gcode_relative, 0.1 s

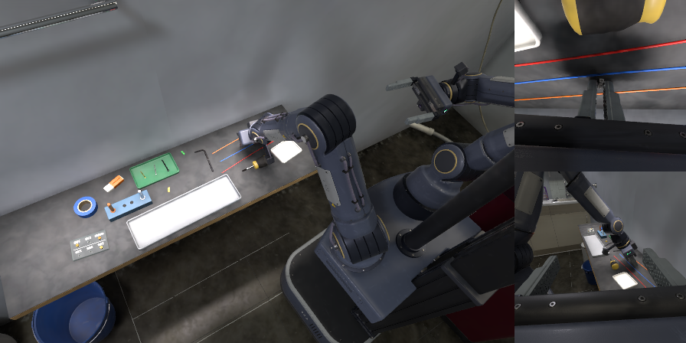R 268 -109 281, 34 94 -7, 94 -34 4, 110. L 547 189 15, 48 -13 -87, 26 96 0, 8. Base. Camera 2 626 966, 38 -34 -86, -58 -81 7

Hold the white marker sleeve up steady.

T1 G91 G1 X0.5 Y-0.1 Z-0.3 A-0.2 B0.1 C0.0 S110.0
T2 G91 G1 X-0.2 Y-0.1 Z0.4 A0.0 B0.0 C0.0 S5.1
